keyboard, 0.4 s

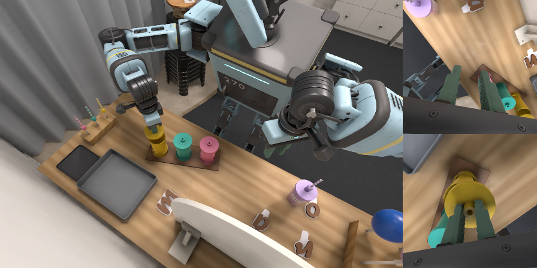R -157 646 440, 0 100 0, -45 0 89, 17. L 213 472 256, 1 100 0, -97 1 -25, 28. Base. Camera 814, 3 84 54, 100 -4 0

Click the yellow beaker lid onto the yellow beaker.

R> d6 f20 s10 x2
